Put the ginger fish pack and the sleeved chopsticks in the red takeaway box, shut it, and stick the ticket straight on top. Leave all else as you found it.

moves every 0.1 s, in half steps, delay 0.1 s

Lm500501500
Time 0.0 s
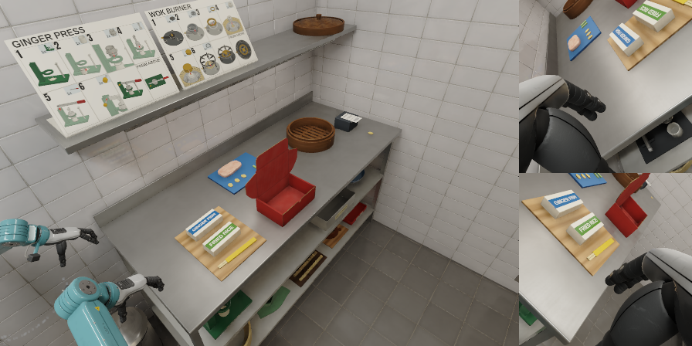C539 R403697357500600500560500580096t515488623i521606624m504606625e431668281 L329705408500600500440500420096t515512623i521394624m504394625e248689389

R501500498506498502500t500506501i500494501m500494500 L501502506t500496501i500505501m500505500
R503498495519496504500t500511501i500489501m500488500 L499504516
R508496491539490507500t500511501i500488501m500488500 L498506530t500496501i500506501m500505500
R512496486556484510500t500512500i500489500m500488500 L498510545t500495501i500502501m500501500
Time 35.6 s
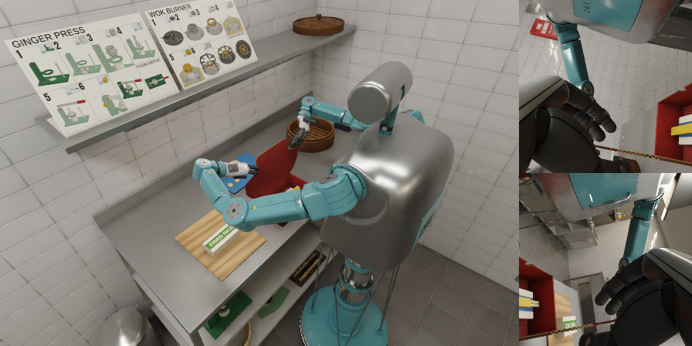C539 R530695548445573461512461409034t515522625i521571626m504571625e607671551 L477695493536574558408540506034t515478624i521429625m504429625e475670412

hold
R500508500 L500508500
R500518500498502499500 L501520498500498500500
R500534500498504499500 L501534498499494497500
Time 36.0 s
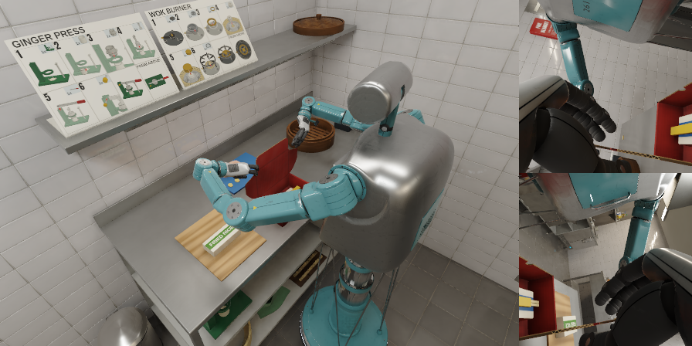C539 R530695549444573461512461409034t515522625i521571626m504571625e607671551 L477695493535574558408539506034t515478624i521429625m504429625e475670412

R500544500497508498500 L501544498498490496500
R501546498493516495500 L502544497495484494500
R503536495493524493500 L505536496493478493500
R506520492491534489500 L508522496488466489500
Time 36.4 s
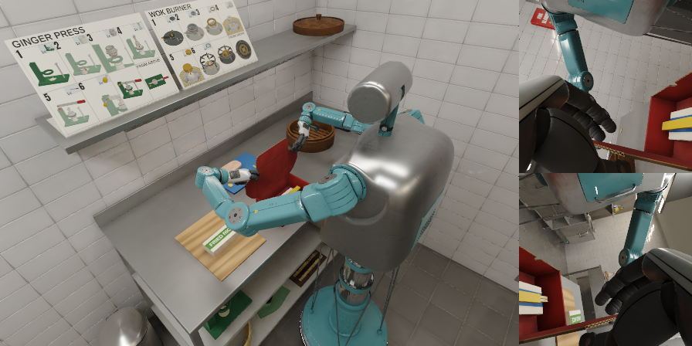C539 R530703549444573462505458409034t515522625i521571626m504571625e609675550 L477704493533574559409542499034t515478624i521429625m504429625e476674409

R508506488487544484500 L511508495485456487500
R509500484486548481500 L516498494483452486500
R508498481486546481500 L519496494483452486500
R505498479485546483500 L522498496484452484500t501499500
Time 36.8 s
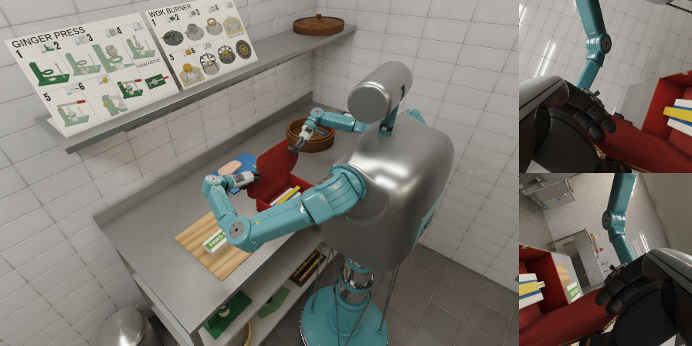C539 R531706547443577473475452416035t514522625i521571626m504571625e623680549 L479706492523578559418547469035t514478624i521429625m504428625e477677396

R503498478483548486500 L523498499485452483500
R501498477480552486500t503503500 L526498501488450479500t503497500m500500501
R500498478479548488500m500501501 L523498501490454479500
R500498490489514495500 L511498502495486489500t503496500
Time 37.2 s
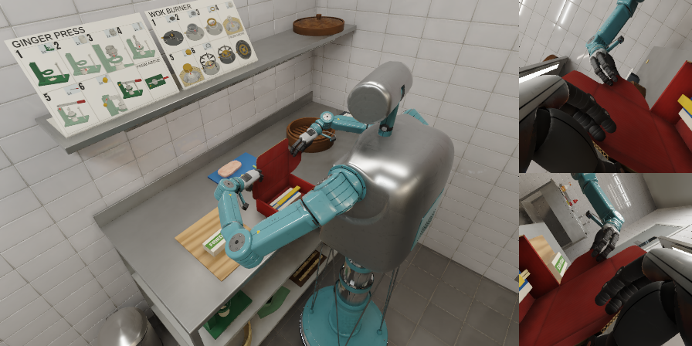C539 R532706543445582484443449436036t513520625i521571626m504571625e637681547 L483706491512582556440551438037t513480625i521429625m504429625e478676383

R498500506502476501500t504504499 L493498503502524501500t503495500
R495500521509448504500t504505499 L481500504506552509500
R496494524513436509500 L474496502507564515500t503495499
R498478518515440510500 L480480501509558516500m500500499
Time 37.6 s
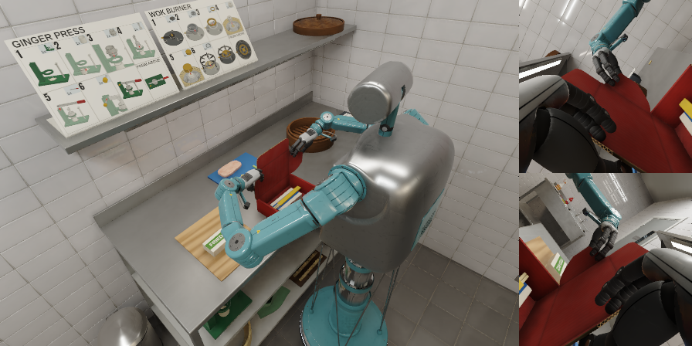C539 R532706543448582478447449432035t515521624i521571626m504572626e633681548 L483706491518582554436551443035t515479625i521429625m504428626e478676386

R498462513512456511500t501500500i500503500m499502499 L487462501510544514500t502498499i500498500m500499499
R499456509494484508500t501492500i500509500m500508499 L492454502509518494500t501507500i500492500m499493499
R495458507471508504500t499488501i500510500m500510500 L494456505506492470500t499513500i500489500m500489500
R491468506450524499500t498490500 L492470509501474450500t498511500
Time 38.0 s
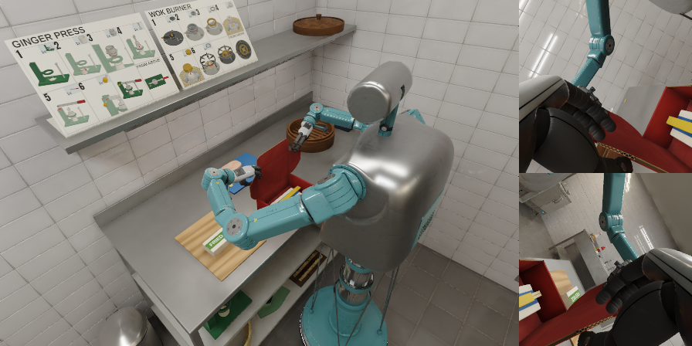C539 R531699546450580467474449418039t517521624i521575626m504575625e620677551 L481700492529580552420550468036t517477624i522426626m504426625e476674399

R487480508437532496500 L490482510500466437500t498507500m500496500
R488488507432536492500e520546470 L490488510500462432500
R490490508431538494500e528550466 L492490512500462432500
R491490506431538494500 L495490511500464432500
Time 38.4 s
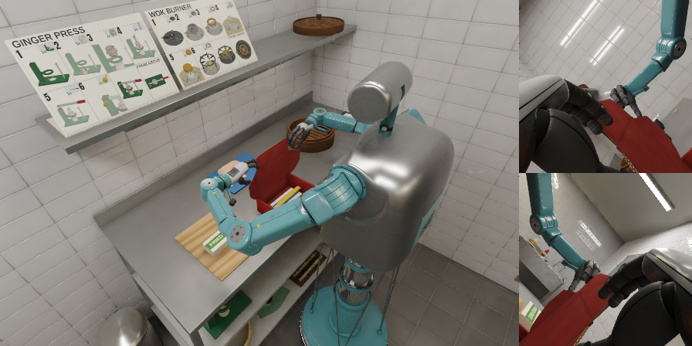C539 R529693546443563448458423452055t515512624i521582626m504582626e623683547 L480694494547564561455577454056t515488624i522418626m504418625e479680395

R491490503433536495500 L498490511500464432500
R483492496443530495500 L504492515499468441500
R477494484455524496500 L513494523497474454500
R471496475475514497500 L523498530500486476500e524528504
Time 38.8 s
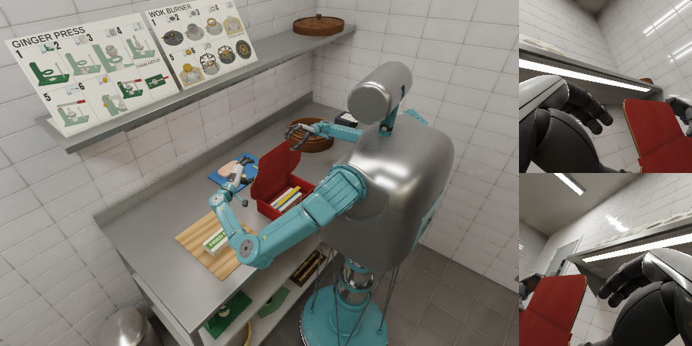C539 R526691547430540440449414503056t515512624i521582626m504582626e630691540 L479691497555540574507585448056t515489624i522418626m504418625e486688389

R470502470494504498500 L528502534501496496500e515518517
R475504476503500499500 L526504530499502504500e506510519
R481504482504498501500 L521506522t500505501
L511506512t500506501
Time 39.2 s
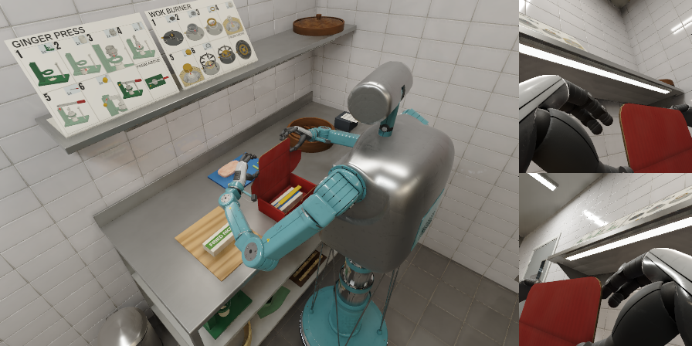C539 R520690541428535440448416515055t515512624i521582626m504582626e629694537 L484690503554535576518584448052t515484624i522418626m504418625e489692391

Rt499499501 Lt500507501
R500500500 Lt499508500
Lt499509500
Rt500501500 Lt499510500
L504504501t499510500
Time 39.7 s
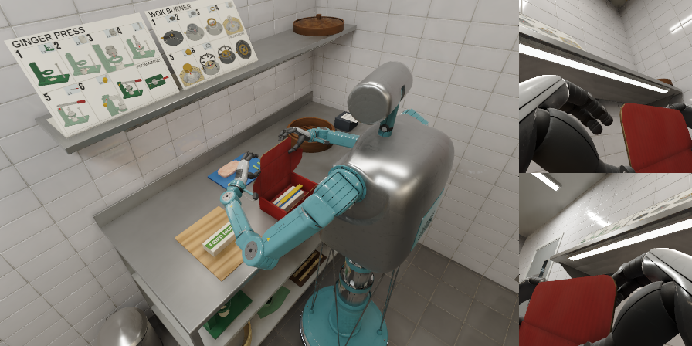C539 R519690540428535440448416513057t515510625i521582626m504582626e628695537 L485690504554535576518584448052t516485624i522418626m504418625e489692392

R503500499t500501499 L506502499t498511500
R504500501 L508500496t498511500
R508498503 L513500492t498511500
R513496506503500499500 L518502498499500504500
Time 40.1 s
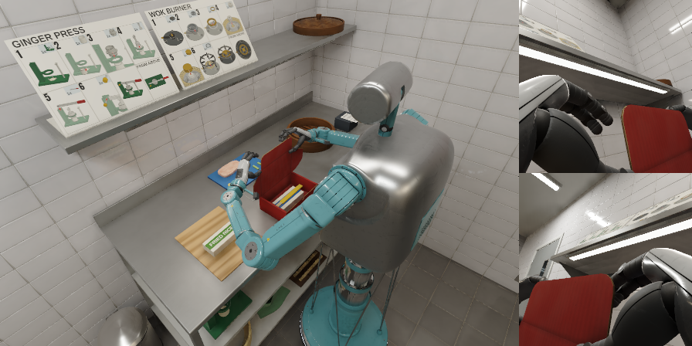C539 R520690540428535440448416513057t516511624i521582626m504582626e629695537 L486689504554535576518584448055t515488624i522418626m504418625e489692391

R516496511506498502500t498502500 L522506510500500507500
R514498512506496502500 L522508517500500510500
R509500508506496502500 L518510517
R504502505 L511510512
